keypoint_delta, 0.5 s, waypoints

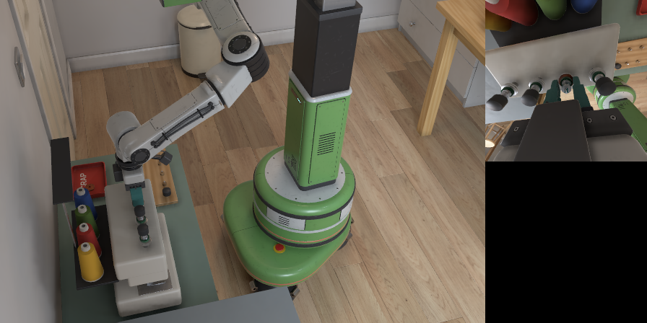R -271 1136 1070, 0 100 0, -25 0 97, 28. Base. Camera 2128, 0 69 73, 100 0 0

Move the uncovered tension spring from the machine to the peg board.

R500501500498500508502500493
